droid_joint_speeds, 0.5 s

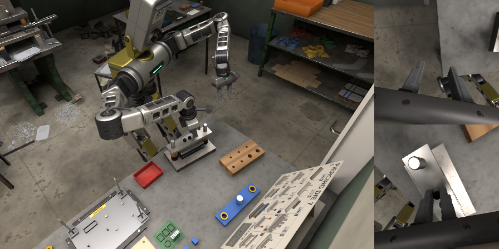R joints 118 50 -112 122 -79 71 22, 391 -158 132, 12 13 -98, 71 -70 0, 14. L joints 113 43 -106 116 -84 71 38, 423 117 143, 21 -14 -97, -57 -82 -1, 43. Torso joints 386. Base. Camera 721 -782 935, -35 59 -73, 88 47 -3

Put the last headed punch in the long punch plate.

[-0.03, 0.00, -0.02, 0.01, -0.04, -0.03, 0.01, 0.77, 0.00, 0.00, 0.00, 0.00, 0.00, 0.00, 0.00, 0.61, 0.000, 0.000, 0.000, 0.000]
